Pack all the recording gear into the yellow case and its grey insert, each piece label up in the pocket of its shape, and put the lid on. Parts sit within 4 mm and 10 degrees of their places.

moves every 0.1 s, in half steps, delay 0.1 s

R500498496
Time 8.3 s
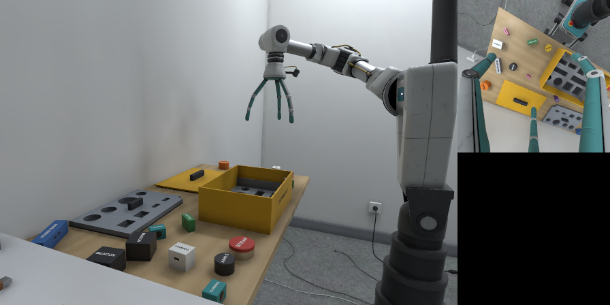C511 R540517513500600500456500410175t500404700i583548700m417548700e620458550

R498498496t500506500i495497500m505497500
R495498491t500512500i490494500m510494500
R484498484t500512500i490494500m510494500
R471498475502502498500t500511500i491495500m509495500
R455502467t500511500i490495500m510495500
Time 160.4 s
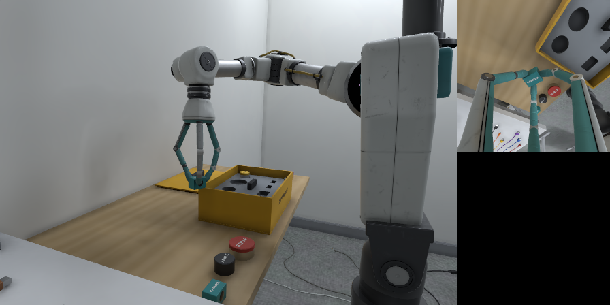C511 R482550422501599488595495468030t500478699i518511699m482510699e540473494

R628496566500448498500t500507498m508493498
R628498566502452498500
R626498564502456498500
R618500559502466496500
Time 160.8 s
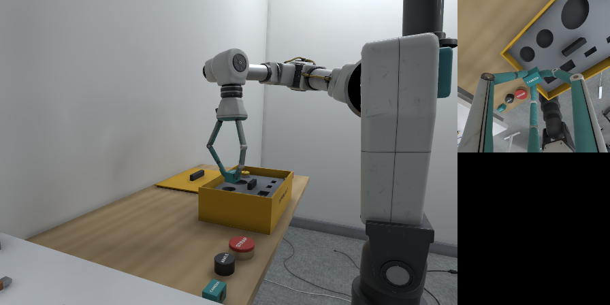C511 R505550435504599489600495498030t500478699i518511699m482510700e563477503

R605500552500476496500e629522514
R580500539500486498500
R557502526
R531508513
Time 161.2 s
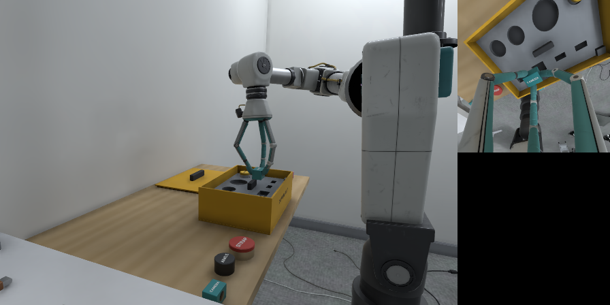C511 R522550444506599490599495512030t500478699i518511699m482510700e585481506

R514510504
R504510498
R502508498
R500506498
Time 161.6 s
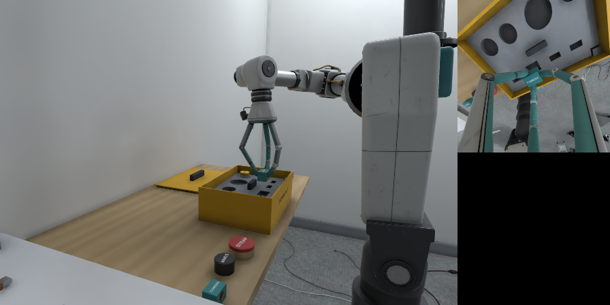C511 R525552445507599490599494513030t500478699i518511699m482510700e590483506

R500502498
hold
hold
R500510496502498500500
R500522496502496500500
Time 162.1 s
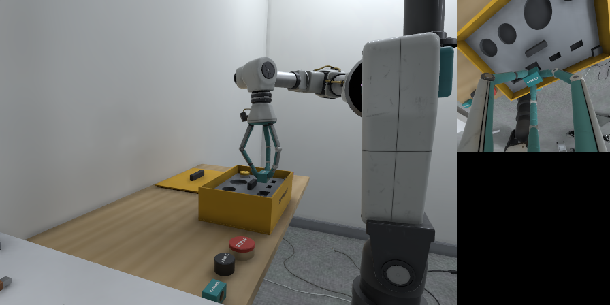C511 R525553446507599490599494513030t500478699i518511699m482510700e590483506

R501540494
R503548494502496500500
R502548496
R500540496
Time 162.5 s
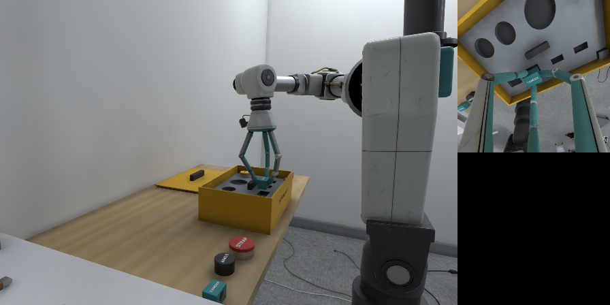C511 R525559445507599491599494515030t500478699i518511699m482510700e589485506

R500526498i494495498m509493496
hold
R500504498
hold
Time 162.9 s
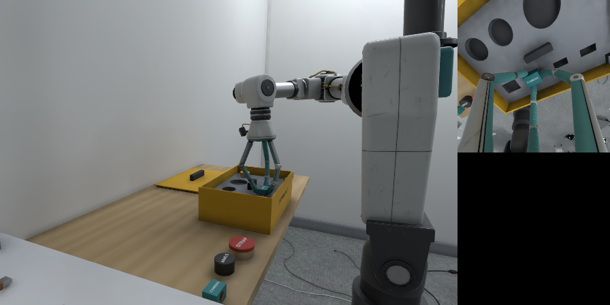C511 R525565445507599492599494516030t500478699i518511699m482510699e589487506

hold
Rt500503499i497498499m504497499
Rt500499500i500499500m501500500
Ri501500500m499500500
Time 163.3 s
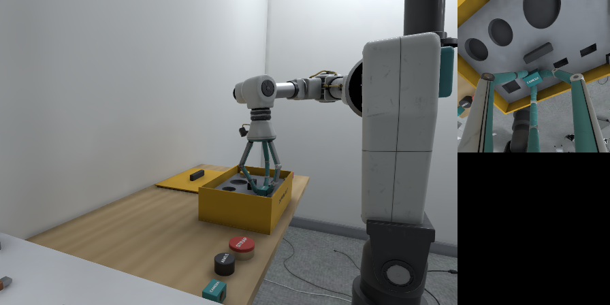C511 R525565445507599492599494516030t500478699i518511699m481510699e589487506

Rt500498500i502501500m499500500
Rt500497500i502501500m498500500
Rt500497500i503501500m498501499
Rt500497500i503501500
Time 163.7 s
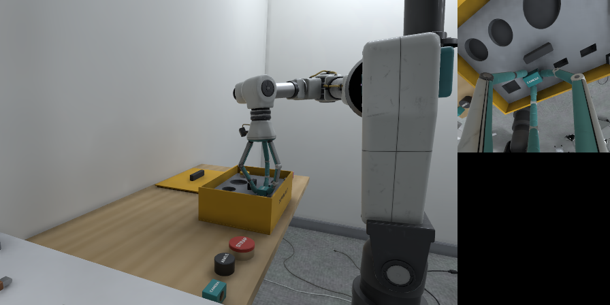C511 R525565445507599492599494516034t500476699i520512699m479511700e589487506

Rt500497501m499501500
R500492498i502501500
R502482498
R501464510i500500501
R501442530m499501500
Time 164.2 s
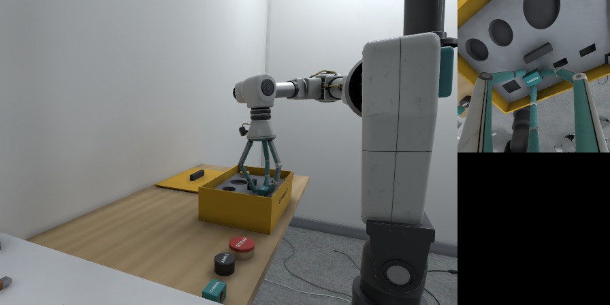C511 R525564446507599492599494516039t500473699i523513699m478512699e589487506

R501438563t500495500i504502501m495503500
R501452597502500500500
R504472625504500502500i504502500
R505486641i502501500
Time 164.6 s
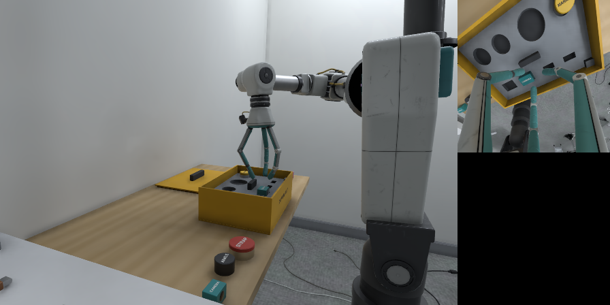C511 R525555455507599492599495515047t500469699i525515700m474515699e596486506

R504494647506498505500
R504498649508498505500
R504500647508500505500
R504504647508500505500
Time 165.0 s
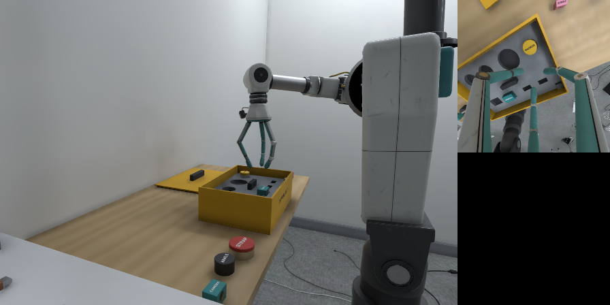C511 R525554481505600494599497516050t500468699i527516700m473515699e609489503

R504514649508500505500
R504526649508500505500
R504536649508500503500
R504542645508500503500
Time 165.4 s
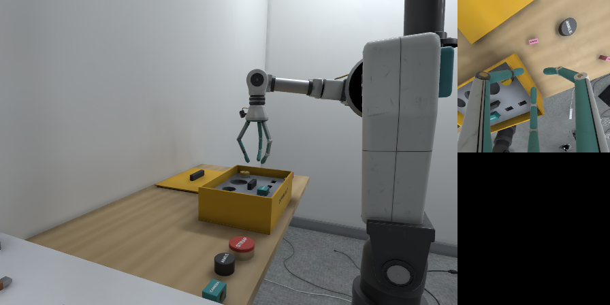C511 R526556508502600497599499516050t500468699i527516700m473515699e613490502

R503542635
R503540617506500503500e479498508
R500532589e479494508
R500526556
